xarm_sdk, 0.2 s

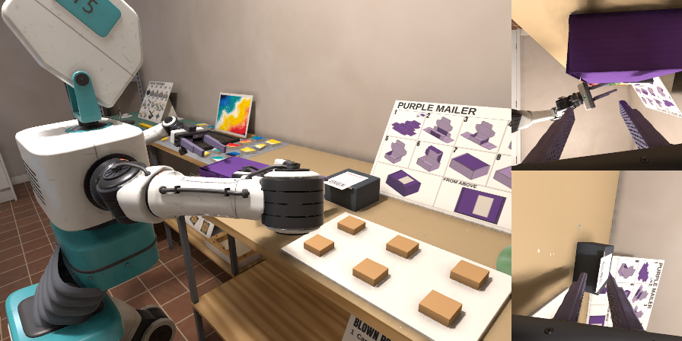R 538 -291 85, 94 -10 -31, 31 -3 95, 36. L 451 95 143, 1 -98 -21, 99 4 -11, 80. Base. Camera -133 -814 460, 60 72 -35, 74 -66 -8
right.set_servo_cartesian([537.7, -290.8, 84.7, 108.2, 0.1, 84.0])
right.set_gripper_position(238)
left.set_servo_cartesian([450.9, 95.3, 143.5, -152.1, 76.5, 119.4])
left.set_gripper_position(530)
base.move(0.0, 0.0, 0.0)

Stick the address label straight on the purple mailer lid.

right.set_servo_cartesian([553.1, -293.3, 82.7, 108.2, 0.1, 84.0])
left.set_servo_cartesian([451.0, 95.1, 143.4, -151.9, 76.6, 119.7])
base.move(0.0, -0.1, 0.0)
